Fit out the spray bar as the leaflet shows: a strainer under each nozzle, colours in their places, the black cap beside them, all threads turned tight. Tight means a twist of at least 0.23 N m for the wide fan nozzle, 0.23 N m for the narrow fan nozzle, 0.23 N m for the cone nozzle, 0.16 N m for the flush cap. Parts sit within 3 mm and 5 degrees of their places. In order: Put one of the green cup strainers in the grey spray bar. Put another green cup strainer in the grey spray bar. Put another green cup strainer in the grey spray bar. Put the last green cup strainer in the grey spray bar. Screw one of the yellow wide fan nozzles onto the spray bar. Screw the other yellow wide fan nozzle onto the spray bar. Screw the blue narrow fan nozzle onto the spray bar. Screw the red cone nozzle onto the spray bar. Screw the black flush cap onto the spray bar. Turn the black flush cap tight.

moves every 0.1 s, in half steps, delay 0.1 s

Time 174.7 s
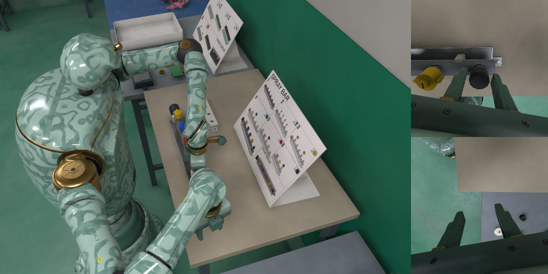C547 R498724361500600500586500551052e454680304 L489744428500600500505500400042e483663496

L498500500500500500469
hold
L498500500500514500500
L498500500500536500500
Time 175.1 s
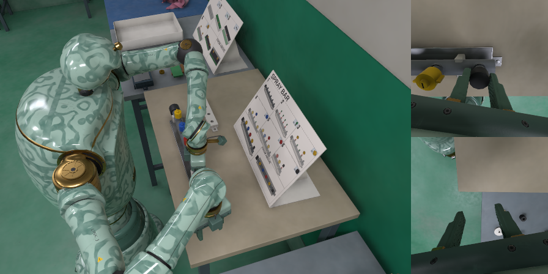C547 R498724361500600500586500551052e454680304 L489744428500600500504500400031e483664496

L498500500500562500500
L498500500500586500500
L498500500500598500500
L498500500500602500500e503542512
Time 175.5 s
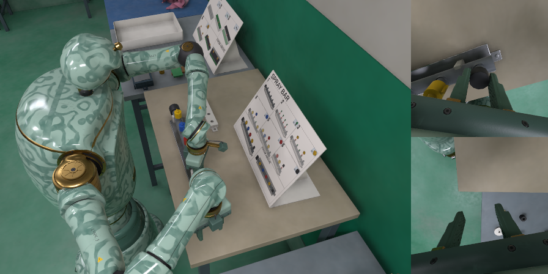C547 R498724361500600500586500551052e454680304 L489744428500600500455500411031e484669498

L498500500500604500500
L500500500500606500500
L500500502500604500500
L500500502500604500500
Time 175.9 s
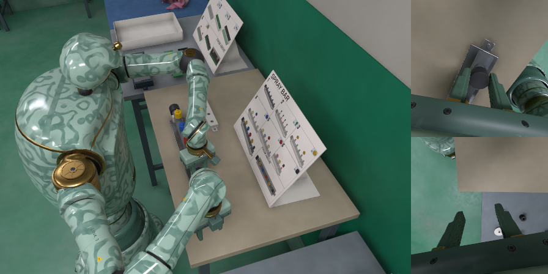C547 R498724361500600500586500551052e454679304 L489744428500600500406500467031e484677500

L500500502500604500500
L500500502500604500500e498540504
L500500500500604500500
L500500500500604500500
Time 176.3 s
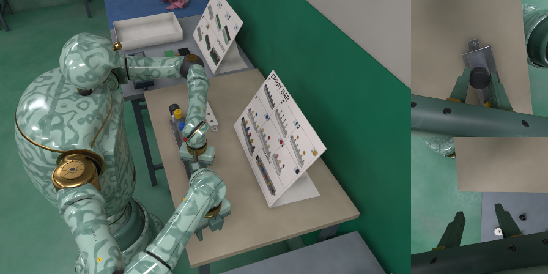C547 R498724361500600500586500551052e454679304 L489744428500600500409500542031e484685500

L500500500500604500500
L500500500500604500500
L500500500500604500500e494538498
L500500500500604500500
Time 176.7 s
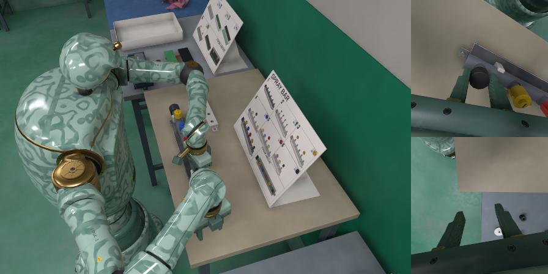C547 R498724361500600500586500551052e454679304 L489744428500600500465500594031e483692501

L500500500500604500500
L500500500500604500500e493536493
L500500500502604500500
L500500500500604500500
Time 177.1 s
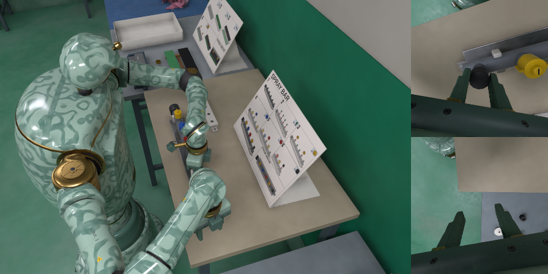C547 R498724361500600500586500551052e454680304 L489744428500600499540501592031e481700500

L500500500500604500500
L500500500500606500500e489536489
L500500498500594500500
L500500498500576500500
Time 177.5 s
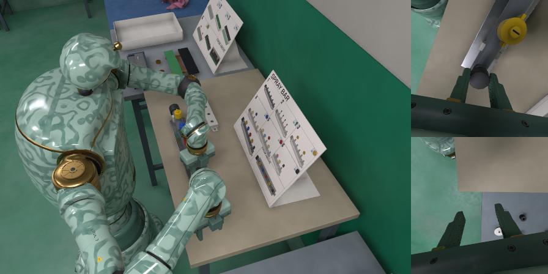C547 R498724361500600500586500551052e454680304 L489744428499600500592501539031e479706498

L500500498500548500500
L500500498500522500500
hold
hold
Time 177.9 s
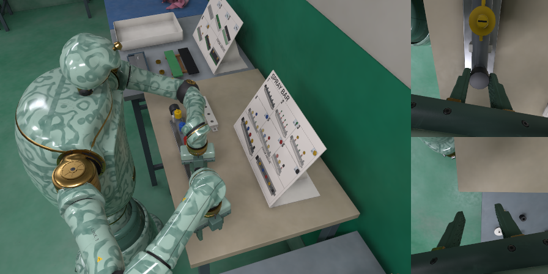C547 R498724361500600500586500551052e454680304 L489744428499600500600501509031e478708498

L500500500500500500500
hold
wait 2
L500500500500500500500
hold
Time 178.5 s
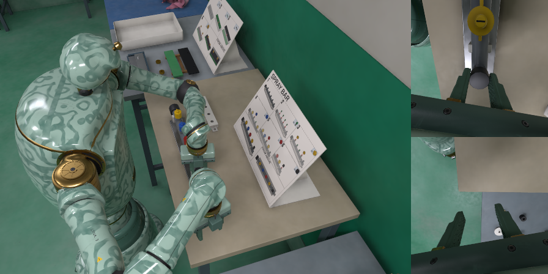C547 R498724361500600500586500551052e454680304 L489744428499600500600501508031e478708498

hold
hold
L500500500500498500511
hold
hold
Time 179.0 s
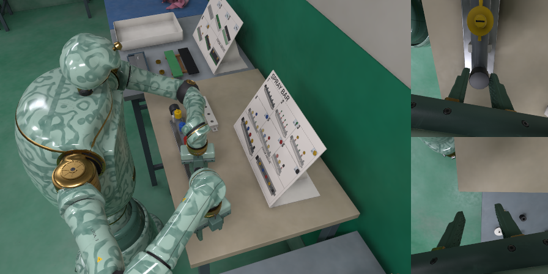C547 R498724361500600500586500551052e454680304 L489744428499600500600501508042e478708498

L498498500500482500500
L498498498500460498500
L498500498500434498500
L498500500500412500500
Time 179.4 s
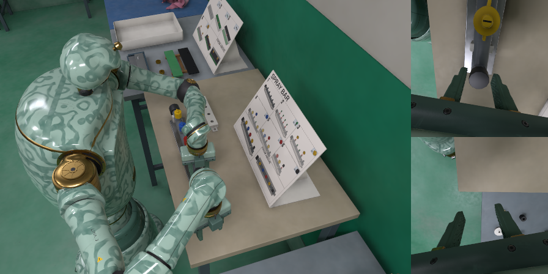C547 R498724361500600500586500551052e454680304 L489744428500600500596500528042e479705498

L500498500500400500500e509472509
L500498500500398500500
L498500500500396500500
L500498502500396500500
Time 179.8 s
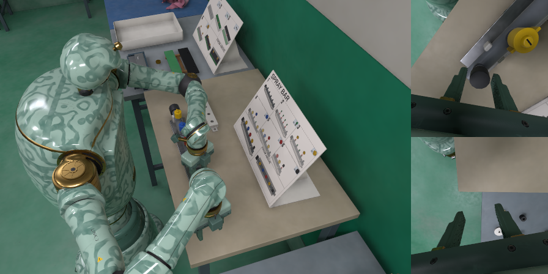C547 R498724361500600500586500551052e454680304 L489744428500600500553500585042e482698500

L500498502498396500500e506470506
L500498500500396498500
L498498500500396500500
L498498500500396500500
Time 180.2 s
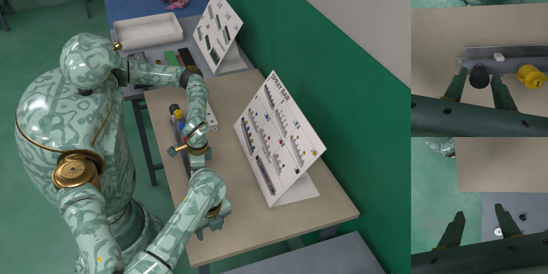C547 R498724361500600500586500551052e454679304 L489744428500600500479500598042e483691500

L500500500500396500500e504472500
L498500500500396500500
L498498500500396500500
L498498500500396500500
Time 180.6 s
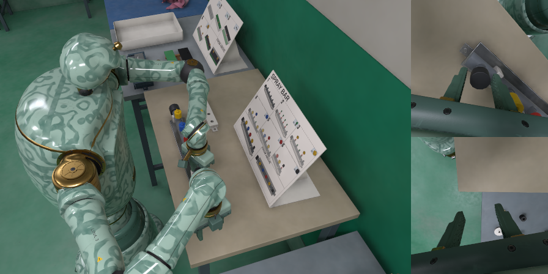C547 R498724361500600500586500551052e454679304 L489744428500600500416500555042e484684500

L500498500500396500500
L500498502500396500500
L500498502500396500500e500472498
L498498500498396500500
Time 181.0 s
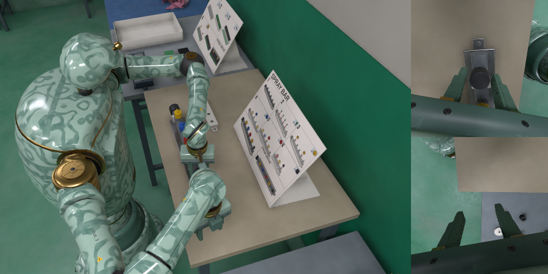C547 R498724361500600500586500551052e454679304 L489744428500600500402500481042e484676499

L498498500500396500500
L498500500500398500500
L498500500500396500500
L500498500500396500500
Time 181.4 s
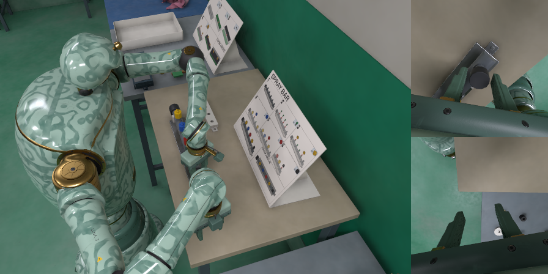C547 R498724361500600500586500551052e454679304 L489744428500600500443500418042e484669497

L500498500500408500500
L500498500500428500500
L500498500500454500500
hold
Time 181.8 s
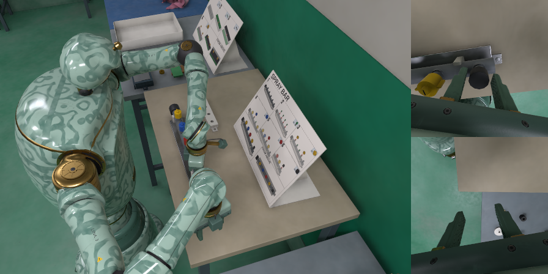C547 R498724361500600500586500551052e454679304 L489744428500600501501501400042e483663495

hold
L498500502500500500460
L498500502500500500460
L500498500500500500464
